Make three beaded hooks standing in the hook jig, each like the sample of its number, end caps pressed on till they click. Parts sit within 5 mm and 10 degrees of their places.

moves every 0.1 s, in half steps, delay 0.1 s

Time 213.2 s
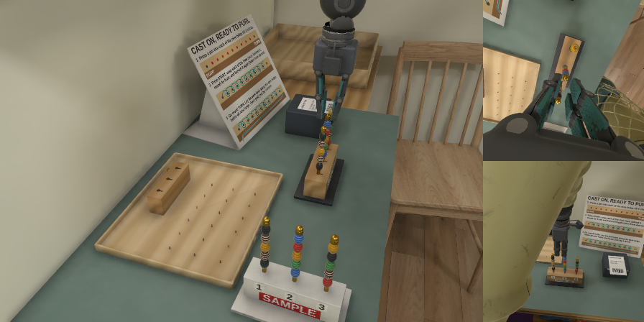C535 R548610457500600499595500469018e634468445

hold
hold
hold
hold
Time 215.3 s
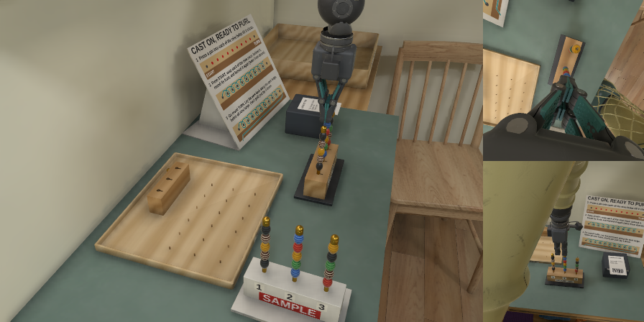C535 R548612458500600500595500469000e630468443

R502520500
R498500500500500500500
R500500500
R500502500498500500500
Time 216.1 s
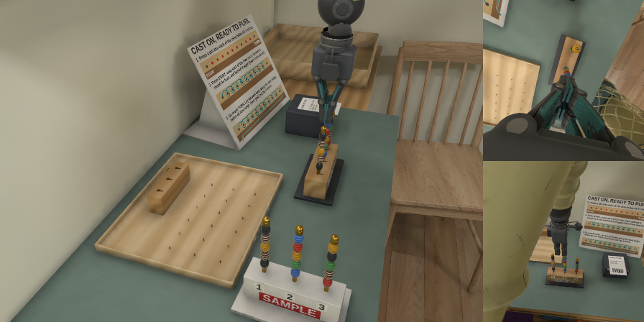C535 R548613458500600500595500469000e630469443

R496464499500502500500
R473462500500508500500
R444478504500518500500
R412508508500534498500
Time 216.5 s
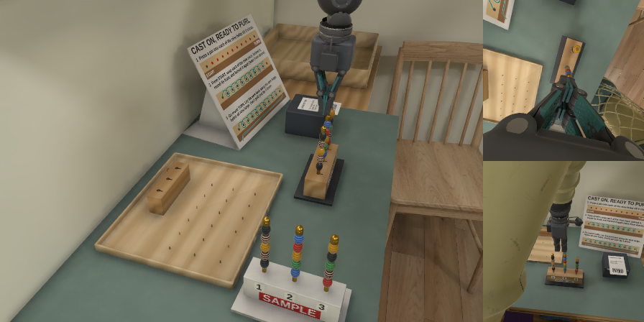C535 R545607458500600500594500466000e632467442

R390528510500548500520
R379540511500558500500
R377546509500564502500
R377548509500568502500
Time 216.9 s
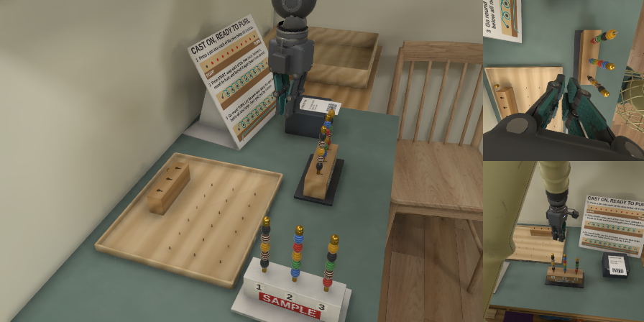C535 R523611460501600500577499437019e609474437

R377548511500570502500
R377548511502570502500
R377550511503570503500
R377550511501568504500
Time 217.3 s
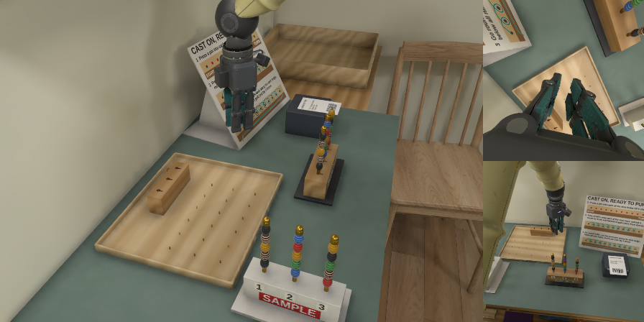C535 R496622462501600499535499406020e582489429

R377548511500566502500
R384546512502560502500
R392544510503550503500
R410540508501536504500
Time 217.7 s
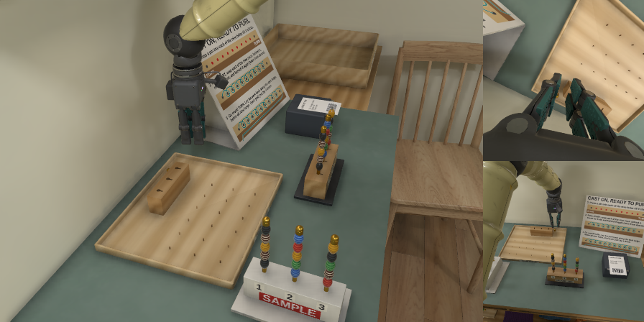C535 R469633465501600499486500401020e561511422

R434538507500522502500
R462532506
R484524502
R496510501
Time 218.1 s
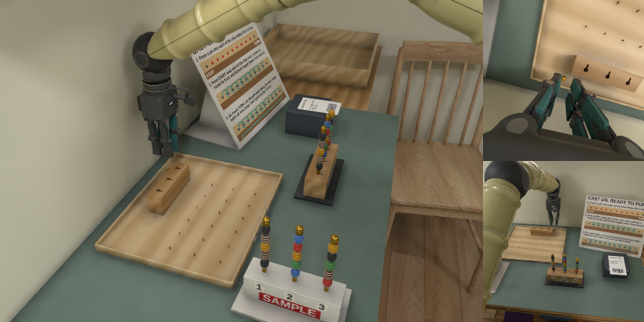C535 R454641466501600499468500405020e552530421

R500502500
hold
hold
hold
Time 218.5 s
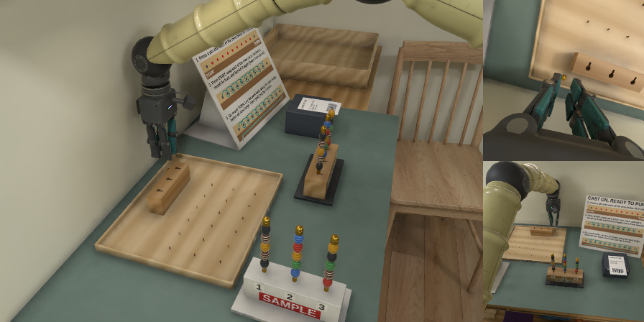C535 R453643466500600500468500405020e551531422

hold
R502498502
hold
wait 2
R494522501505502515500
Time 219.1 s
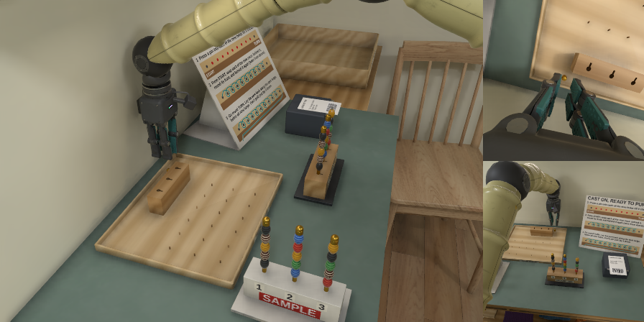C535 R454642466500600500469500405020e551531422

R490542502510502528500
R494542501511500532500
R496530501511500530500
R500516500507500521500
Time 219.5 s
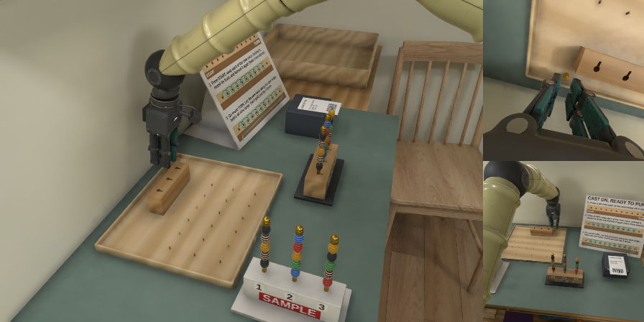C535 R452649467484599505468500405020e553527421

hold
hold
R500500500
hold
hold
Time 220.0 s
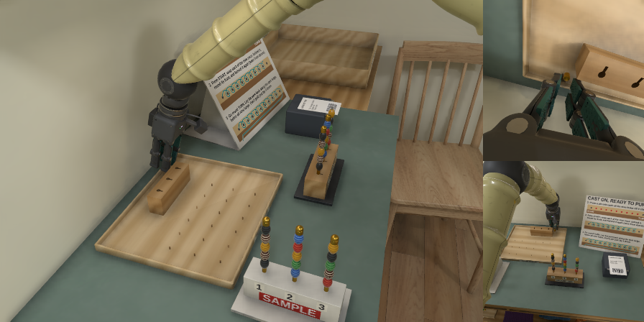C535 R452651467475596508468500405020e554524422

R500502500
R500504500
R500506498
R500508498
R500510500
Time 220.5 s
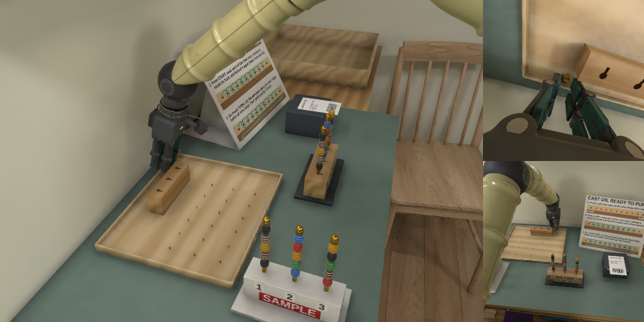C535 R452652467475596508468500405020e554525422

R500510500
R500510500
R500500500
hold
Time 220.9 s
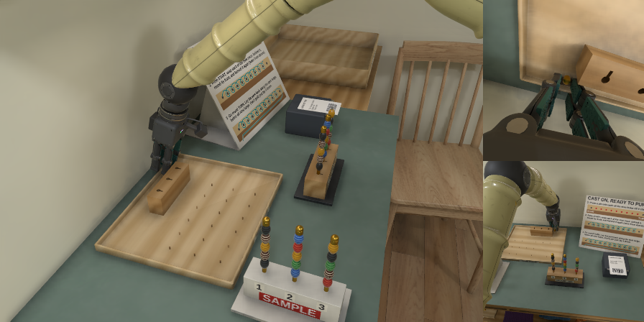C535 R452654467475596508468500405020e554526422

hold
hold
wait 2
R500500498500500500480
hold
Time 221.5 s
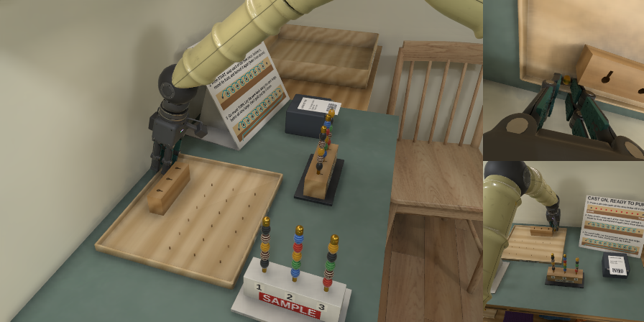C535 R452654467475596508468500405020e554526422

hold
hold
hold
hold
hold
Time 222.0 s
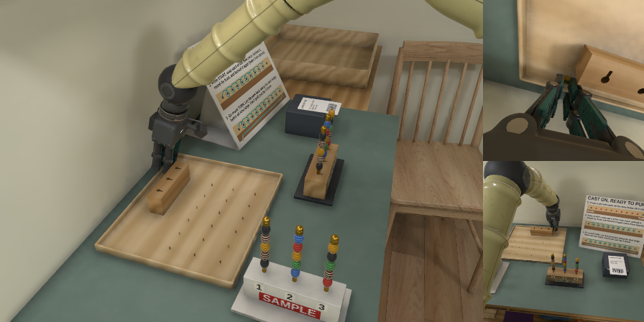C535 R452654467475596508468500405011e554526422

R500496500
R502476500
R502454500
R506430499
R518418500
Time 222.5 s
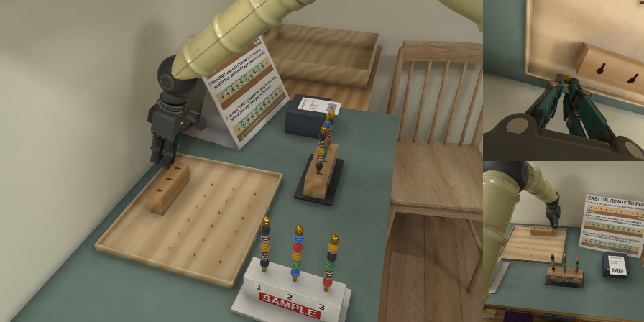C535 R452647467475596508468500405011e555522422

R550418503500486498500
R585426504500470498500
R610440506500456498500
R622452505500446498500
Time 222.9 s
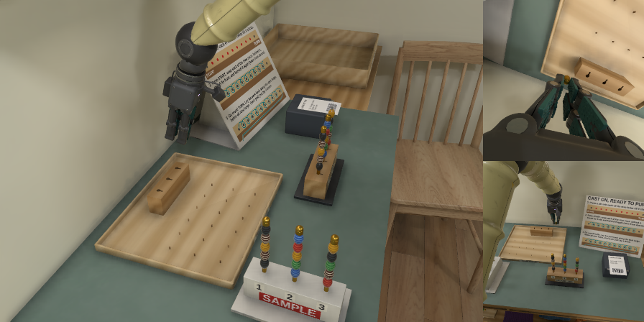C535 R466630468474596505483501402011e566505425

R626462505498440498500
R628464504498436498500
R628466504497432497500
R628464506499430496500
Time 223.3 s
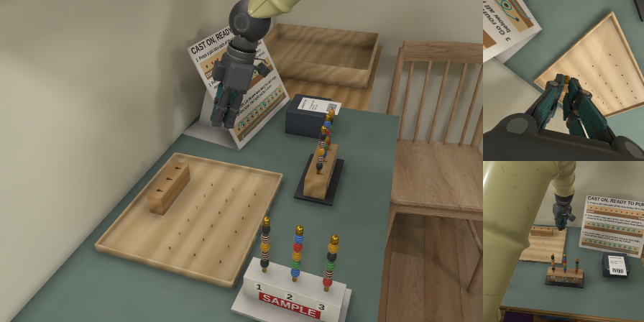C535 R493622469474596493528501404011e593489443

R628464504500430498500
R630464504500432498500
R630464506499434496500
R626466506499438496500
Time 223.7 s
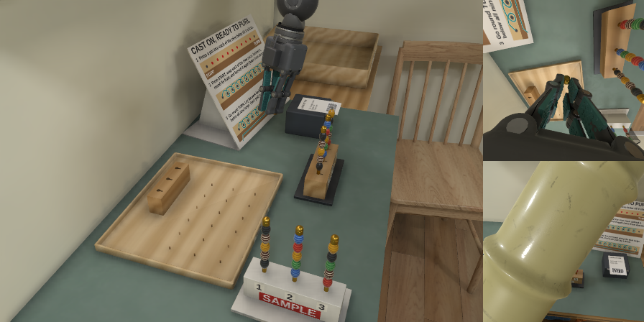C535 R521613470481596482572501431011e623485461

R618468504499446496500
R606472505499454496500
R587482503500468498500
R564492502500482498500
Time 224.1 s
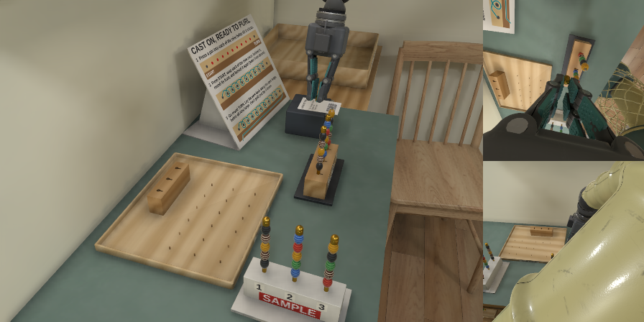C535 R546607471489597476593501462011e650485470

R537506502500490498500
R515516501
R504514501
hold
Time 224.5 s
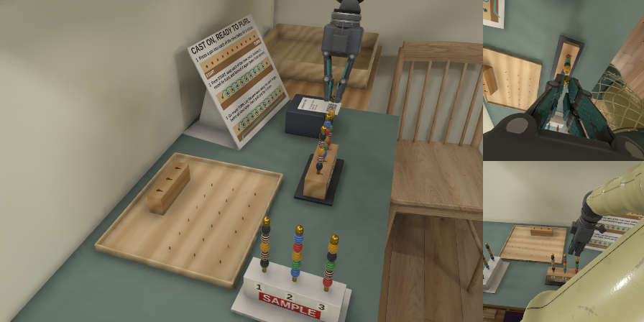C535 R553608471491597475595500468011e658486472

hold
R500498498
hold
hold
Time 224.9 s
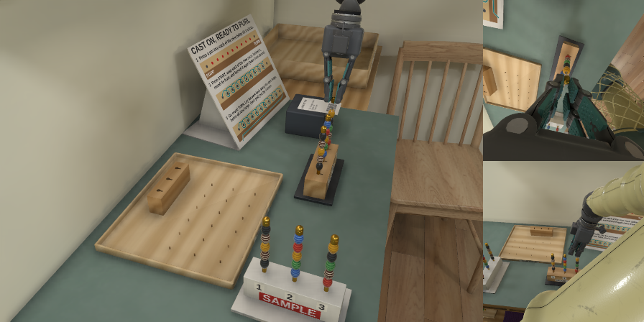C535 R553608471491597475595500468011e658486473

R500500498
R498500498
hold
hold
hold
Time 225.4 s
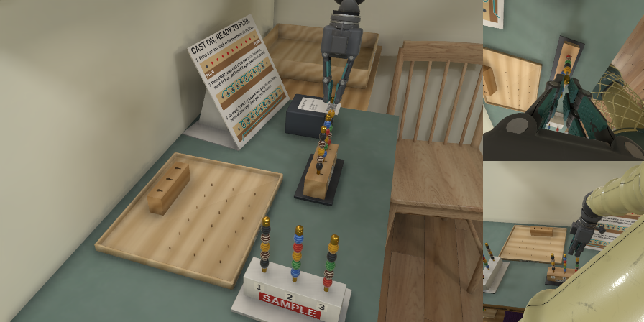C535 R553608471491597475595500468011e657487473

hold
R500502500
R500504500
R500506500
R500508500
R500508500
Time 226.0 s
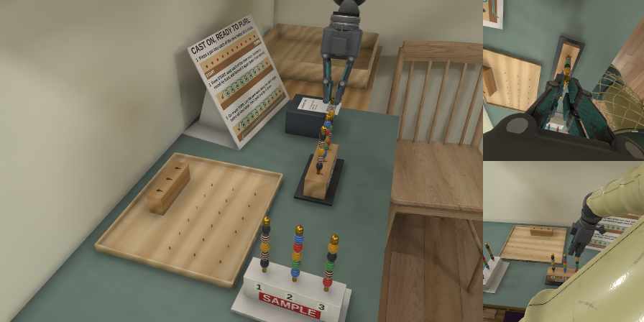C535 R553609472491597475595500468011e657487473

R500508500
R500508498
R500508498
hold
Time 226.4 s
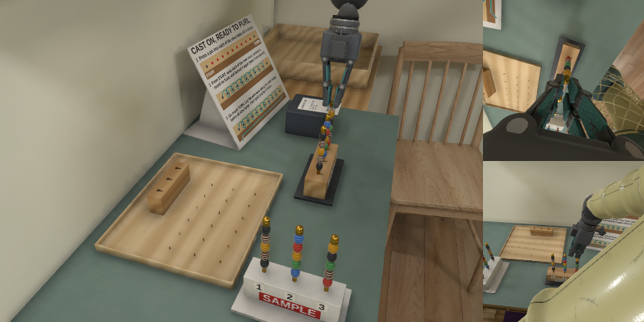C535 R553611472491597475595500468011e656488473

hold
hold
hold
R500500498500500500510
R500500498500500500507
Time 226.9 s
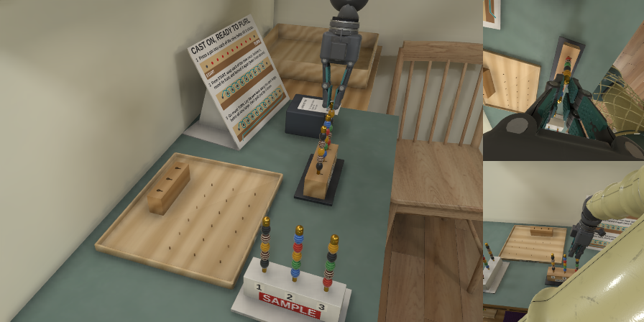C535 R553612472491597475595500468011e656488474

hold
hold
R500498500502500498500
R500494498513500495500
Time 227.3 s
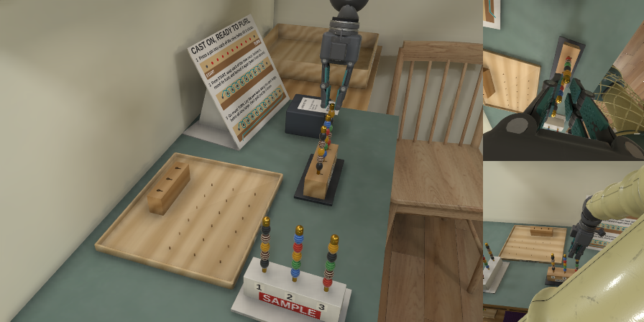C535 R553612472491597475595500468018e656488474

R499492496527500492500
R496488493532500489500
R496488491532500489500
R497492497521500493500
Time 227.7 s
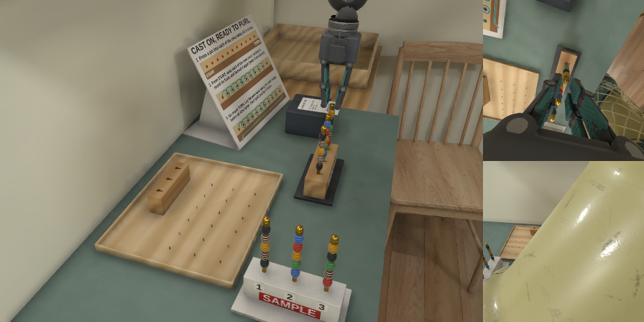C535 R553611471497600491595500468018e647478462

hold
hold
hold
hold
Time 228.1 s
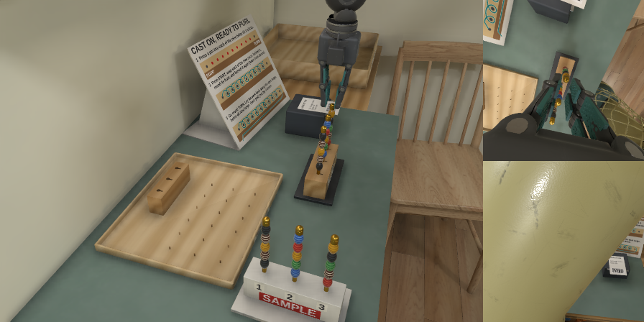C535 R552610471500600500595500468018e641473454

hold
R502500498
R502500498
hold
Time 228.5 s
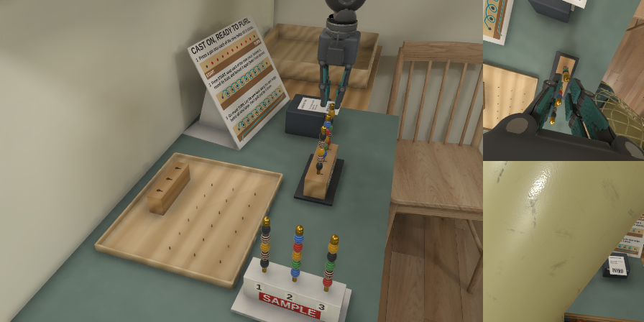C535 R552610471500600500595500468018e641473454

hold
R500498498500500500482
hold
R500500500
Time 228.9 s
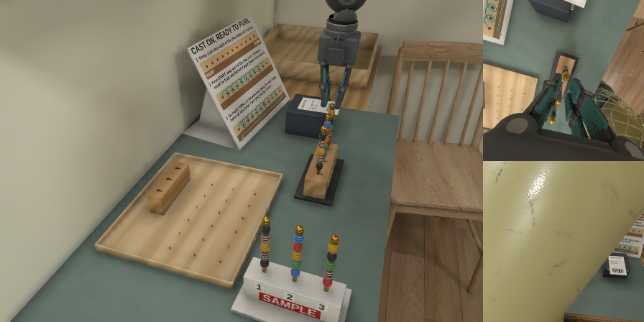C535 R552610470500600500595500468015e641473454

hold
hold
R500502498
R500506498
